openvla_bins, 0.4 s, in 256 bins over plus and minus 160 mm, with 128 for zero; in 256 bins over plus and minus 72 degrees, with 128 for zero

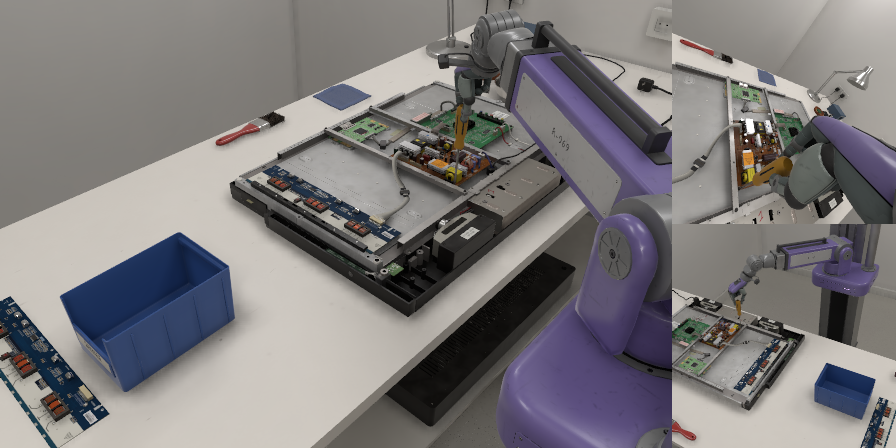R 255 -225 1224, 1 80 60, -4 -60 80, 2, tips 15 30 121, 16 62 122, 7 32 70, -8 29 64, -17 30 57. Camera 1596, -2 -80 -59

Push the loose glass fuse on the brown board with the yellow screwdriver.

128 127 129 128 135 133 0 128 128 128 128 128 128 128 128 128 128 128 128 128 128 128
